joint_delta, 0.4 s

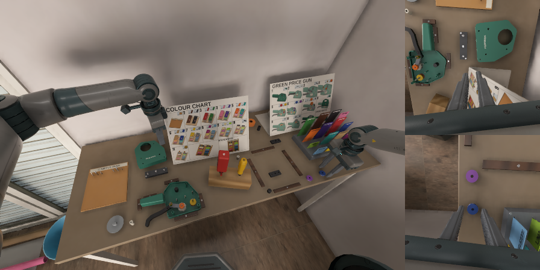R joints 73 71 -110 80 -90 53 -87, 501 -628 35, 0 0 -100, 99 11 0, 40. L joints 80 33 -90 100 81 -86 0, 605 146 200, 0 0 -100, 92 38 0, 18. Torso joints 901. Base. Camera 134 -7 763, 65 -4 -76, -6 -100 0

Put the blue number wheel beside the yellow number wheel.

R482488499484504483497500 B500500500
